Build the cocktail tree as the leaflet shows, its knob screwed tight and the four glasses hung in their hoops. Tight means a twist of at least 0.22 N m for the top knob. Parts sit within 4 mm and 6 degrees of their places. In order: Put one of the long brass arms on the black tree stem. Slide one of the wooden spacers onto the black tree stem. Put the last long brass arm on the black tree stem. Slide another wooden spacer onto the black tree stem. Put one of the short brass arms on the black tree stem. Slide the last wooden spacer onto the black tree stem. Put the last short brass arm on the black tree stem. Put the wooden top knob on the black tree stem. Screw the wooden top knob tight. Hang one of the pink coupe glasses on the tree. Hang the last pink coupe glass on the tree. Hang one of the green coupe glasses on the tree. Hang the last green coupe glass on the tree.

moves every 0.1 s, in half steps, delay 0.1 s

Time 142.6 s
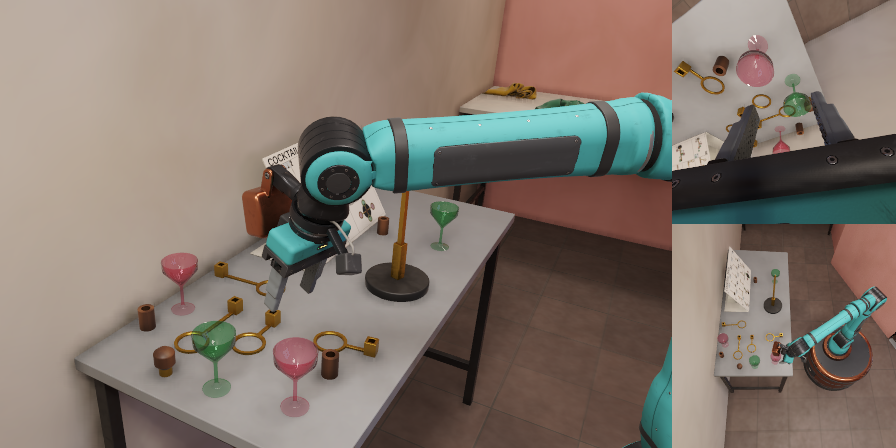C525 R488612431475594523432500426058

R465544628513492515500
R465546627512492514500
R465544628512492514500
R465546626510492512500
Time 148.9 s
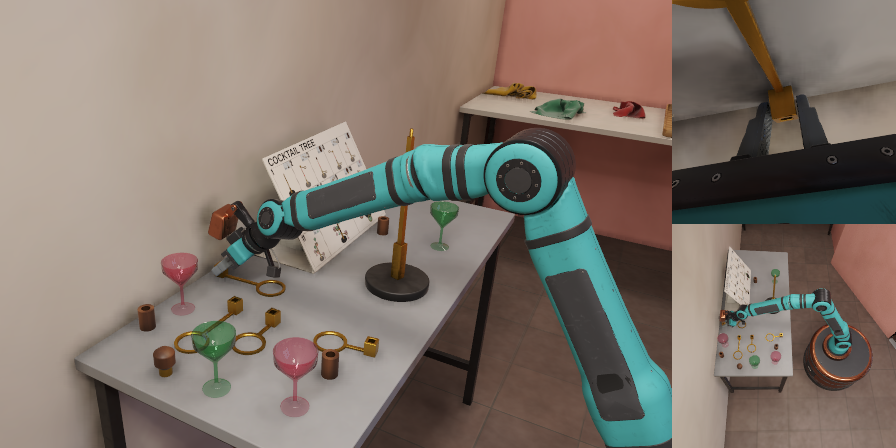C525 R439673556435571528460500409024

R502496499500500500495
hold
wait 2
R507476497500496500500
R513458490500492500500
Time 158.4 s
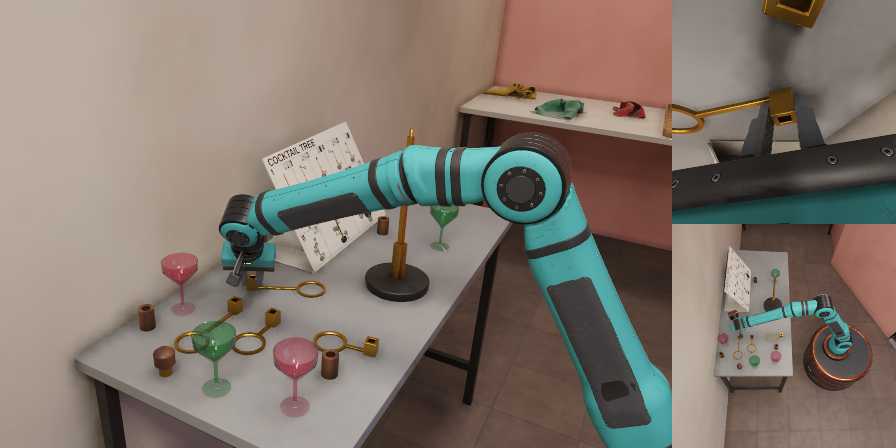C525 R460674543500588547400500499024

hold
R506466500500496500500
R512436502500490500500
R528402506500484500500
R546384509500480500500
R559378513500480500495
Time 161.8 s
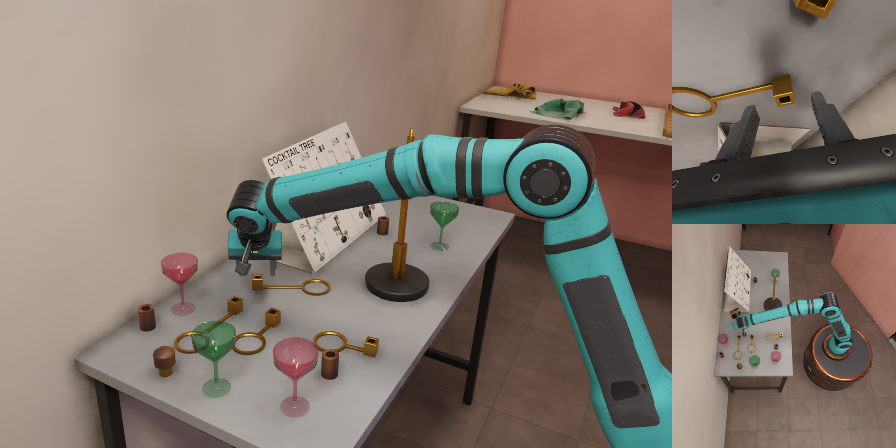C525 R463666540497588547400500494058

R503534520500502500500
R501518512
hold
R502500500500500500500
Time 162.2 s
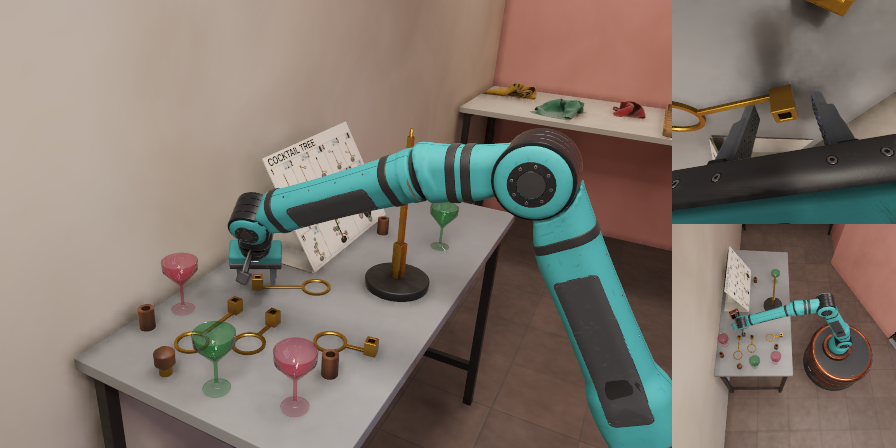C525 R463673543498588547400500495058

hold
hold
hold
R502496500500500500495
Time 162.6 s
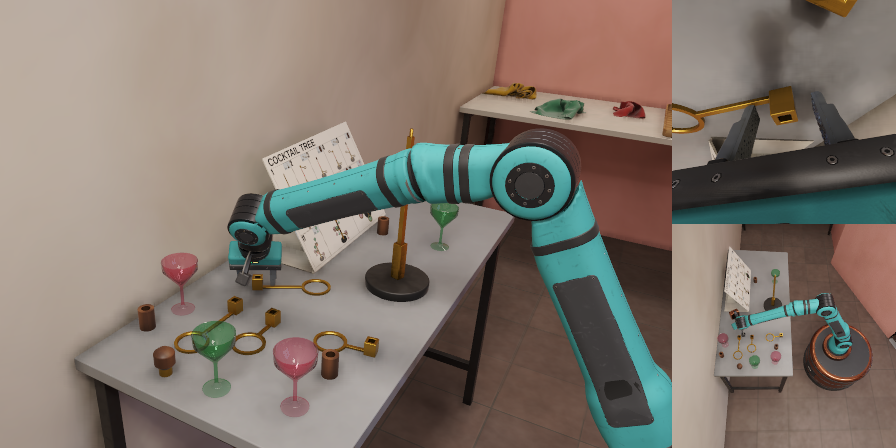C525 R463674543498588547400500495058

hold
R502496500500500500495
hold
R502498500500500500495
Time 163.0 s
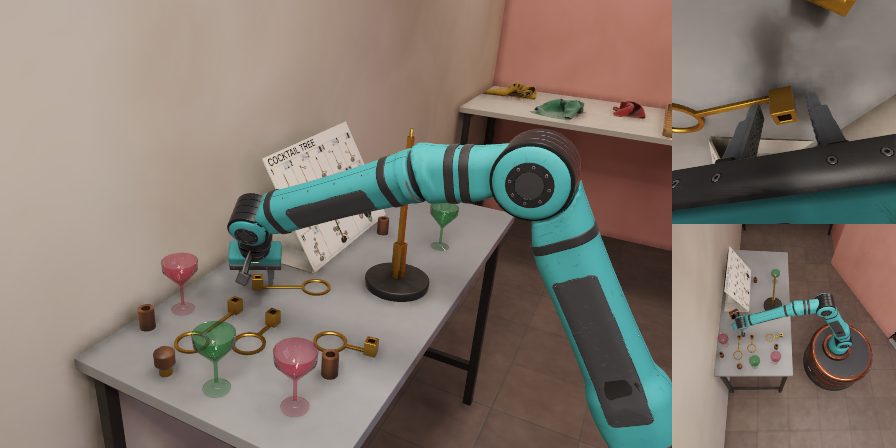C525 R463674544498588547400500495048

hold
R502498500500500500495
hold
R502496500500500502495
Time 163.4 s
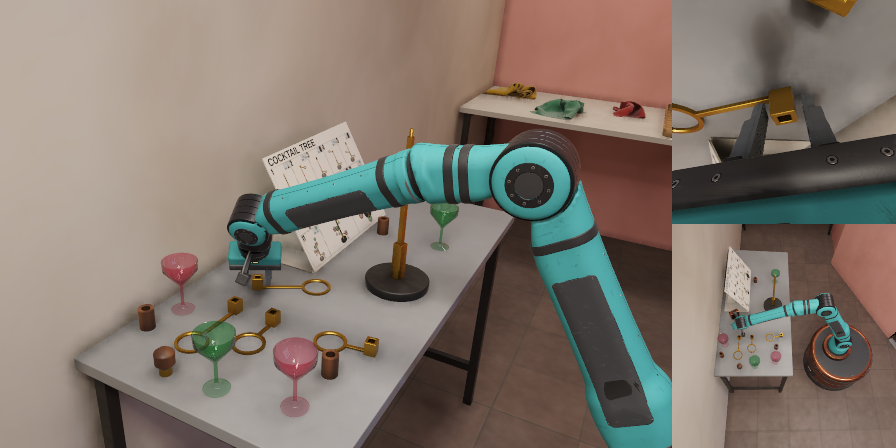C525 R463674544498588547400501495038

hold
R502496500500500500495
hold
R502496500500500500495
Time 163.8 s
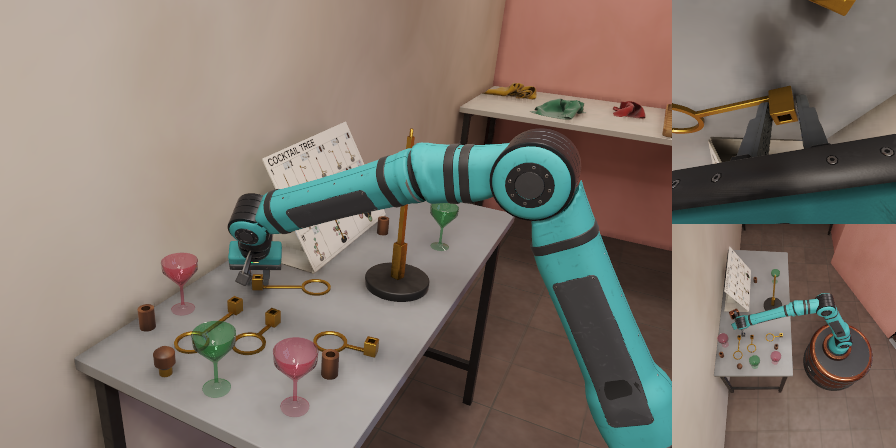C525 R463674544498588547400500495028

hold
R502496500500500500495
hold
hold
hold
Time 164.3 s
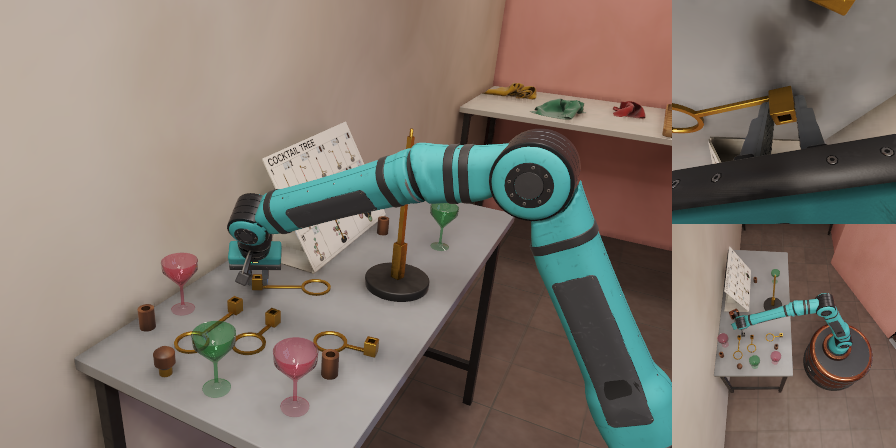C525 R463674544498588547400500495024

R506468500500496500500
R512436501500492500500
R526402504500486500500
R541384509500482500500
R555376513502482500500
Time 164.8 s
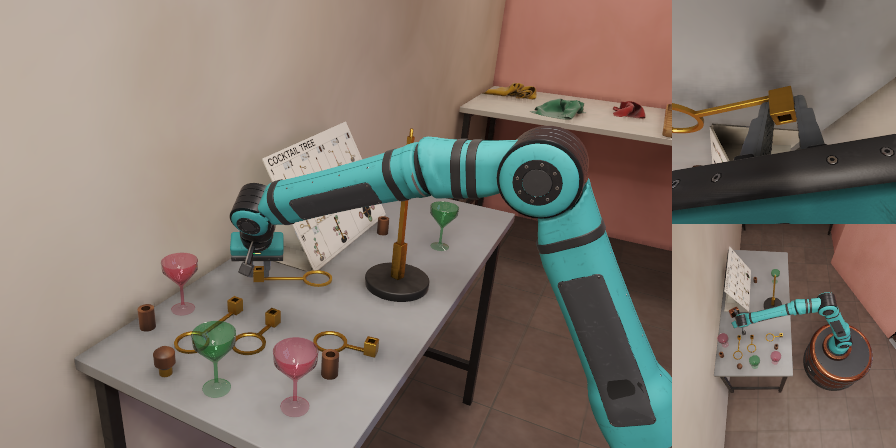C525 R464666544496588546400500491024

R565376514502484500500
R569376514500486500500
R571378514500486500500
R572378516500486500500
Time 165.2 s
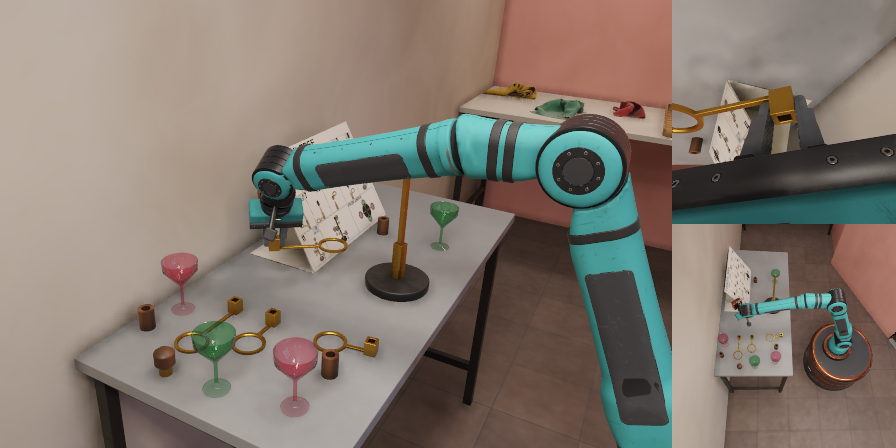C525 R474647546491588546402500481024

R572378515500486500500
R572378515500486500500
R570376516502486500500
R571378514502484501500
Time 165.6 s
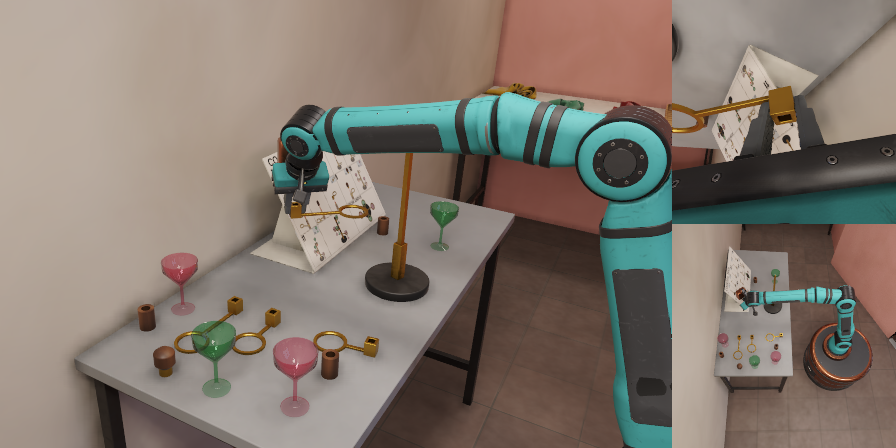C525 R485627549487588545404500473024

R571378515502482501500
R572378513500480500500
R574378514500478500500
R577382511500474500500
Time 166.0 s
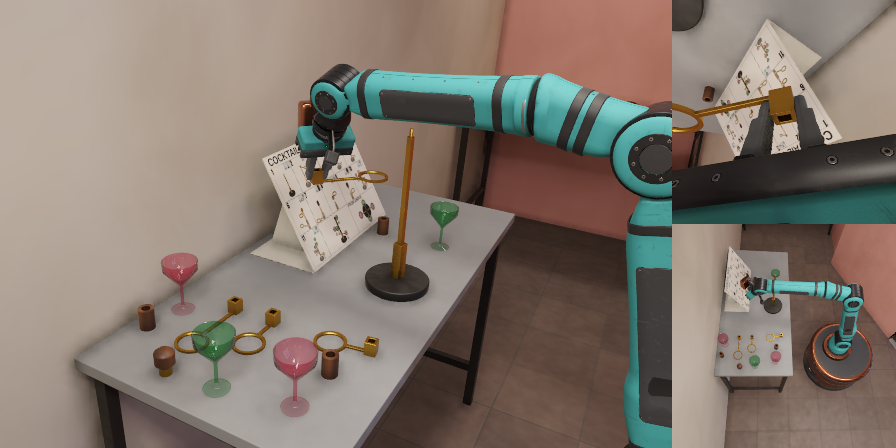C525 R496608551483588544407500464024

R583386509500472500500
R592394506501472498500
R600402503503474499500
R609414499503476499500
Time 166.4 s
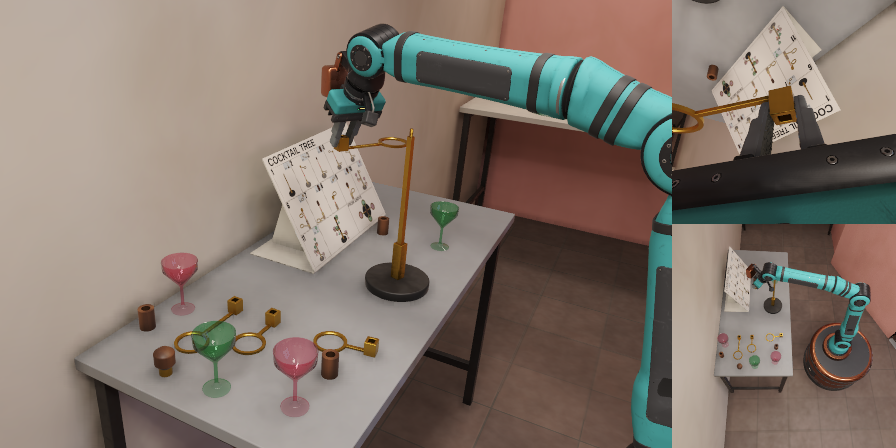C525 R509590553476588541413500450024

R615424497502476501500
R619434496500478500500
R618444494500478500500
R606460494500480500500
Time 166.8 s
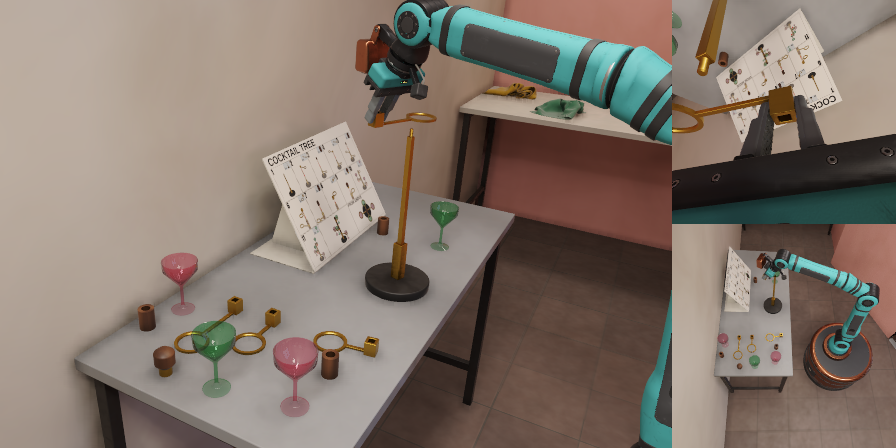C525 R527577553470588537421500439024

R590476495501482498500
R562500496501486499500
R537518496501488499500
R517520497
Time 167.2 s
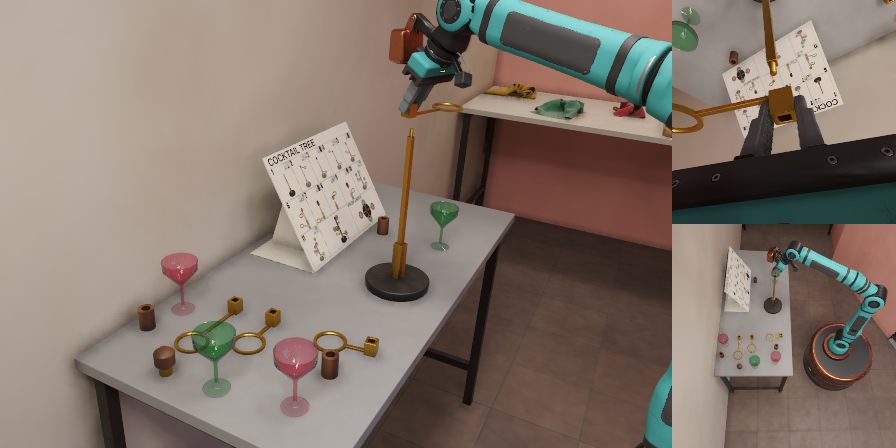C525 R542573552467588534428500430024

hold
hold
R503496497500500500500
R501496499
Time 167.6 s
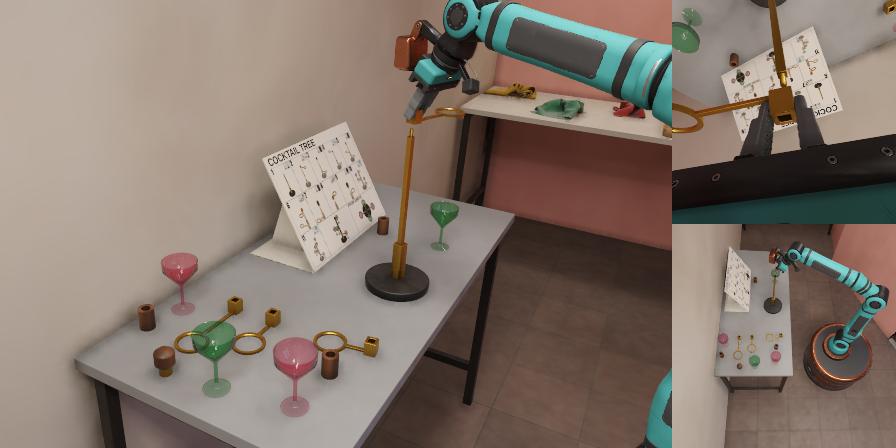C525 R544576552466588533430500428024

hold
R500500497
R499506493499500499500
R497516491
R499526493499502499500
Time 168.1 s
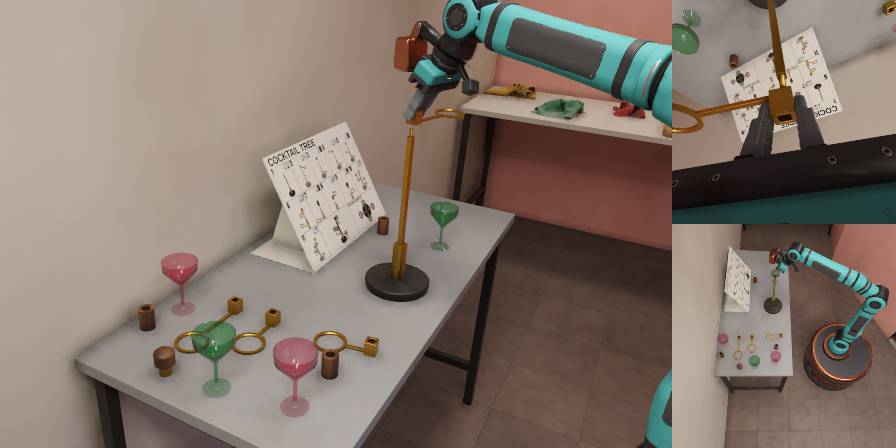C525 R544576552466588533430500428024

R500532497
R501532499
R501532499
R503530497
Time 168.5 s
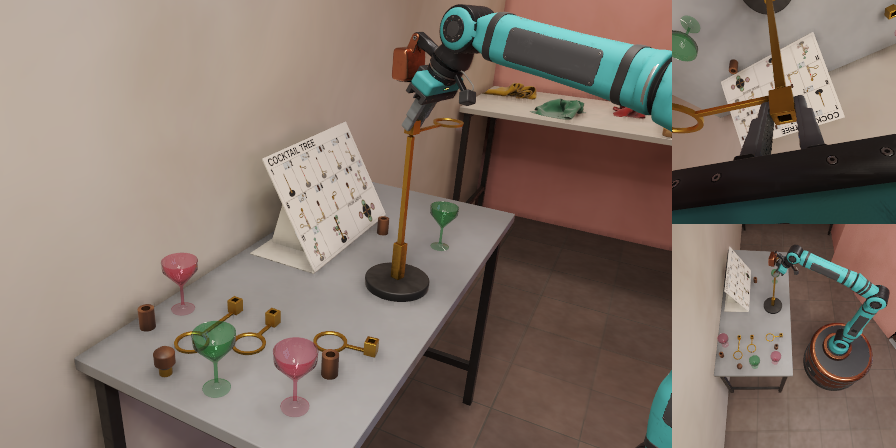C525 R544582551467589532430499429024

R503532497
R503536497
R504532496
hold
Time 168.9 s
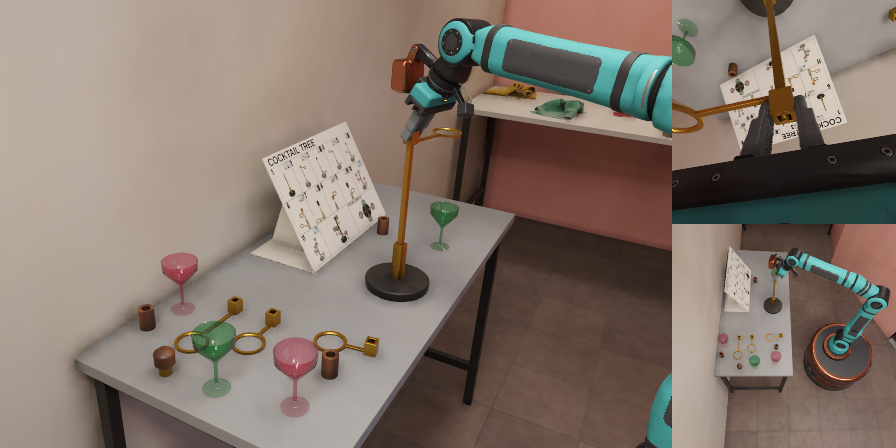C525 R543588552466588533430499429024

hold
hold
hold
R501498499510500510508
R500498500520500520500
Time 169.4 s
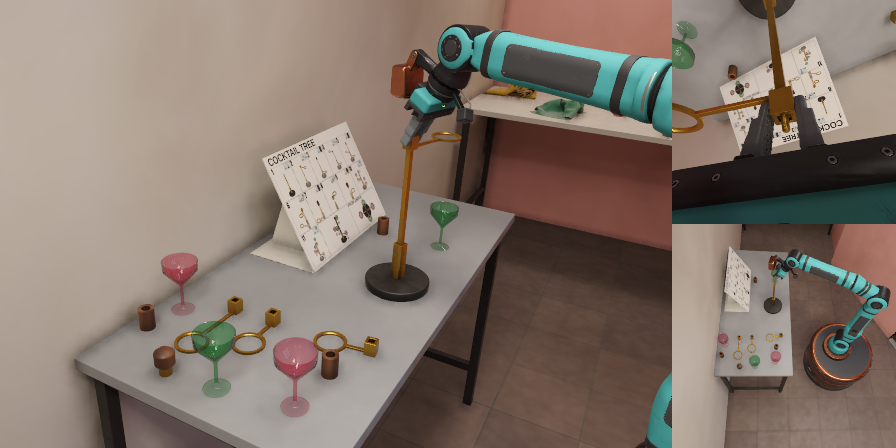C525 R543590552466588533430499429024

R499500501529500530500
R499502501532500533500
R499506501532500533500
R499508501532500533500
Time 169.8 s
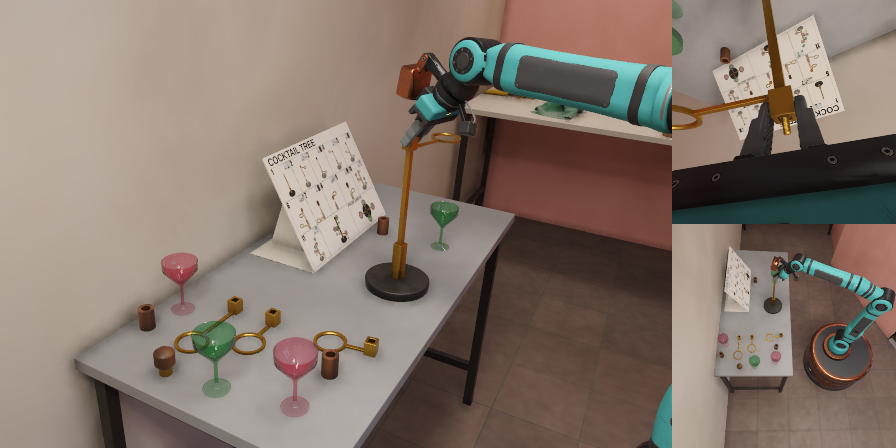C525 R543590552455578543430499429024

R499510501534500531500
R499510501535500533500
R497512500534500534500
R500516500531502532500
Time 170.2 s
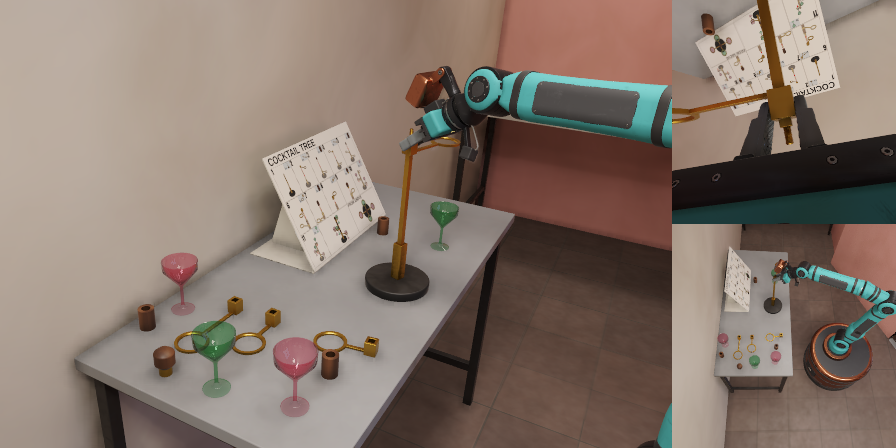C525 R543592552443560556430499428024

R501536499521502522500
R503558500
R501584499503500503500
R501604499
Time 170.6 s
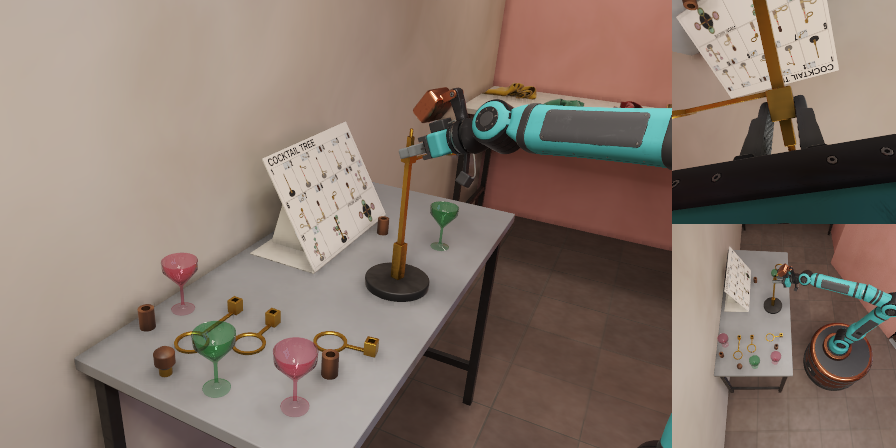C525 R542597553436543563430499429024

R501612499
R501610499
R501598499
R503584500
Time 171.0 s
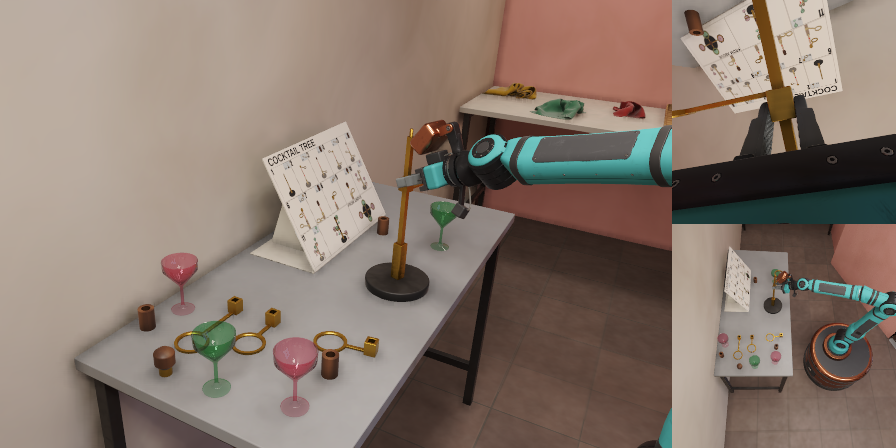C525 R542615553435543563430499429024

R503572500
R501566499
R503562497
R501562499
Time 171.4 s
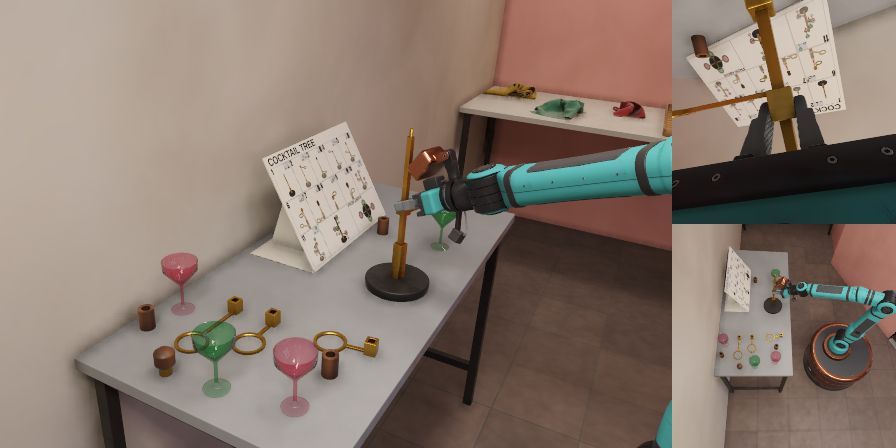C525 R542628553435543563430499429024

R501562499
R501562499
R501554499
R501544499
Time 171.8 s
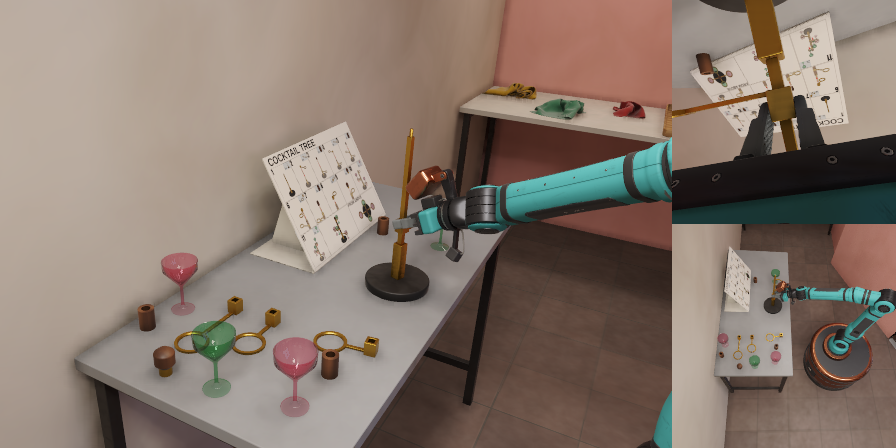C525 R542638553435543563430499429024

R501526499
R501512499
hold
hold
